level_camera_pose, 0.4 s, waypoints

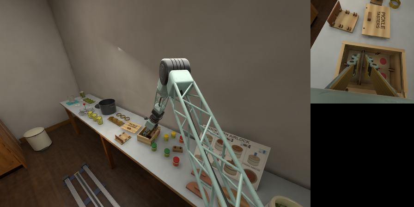R -103 777 832, -38 91 20, 45 -1 89, 16. Base. Head 0 27. Camera 830, 0 45 89, 100 0 0
R474694458462591520545499589016 B500500500 E500500

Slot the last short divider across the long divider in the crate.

R474689458462591520546500589016
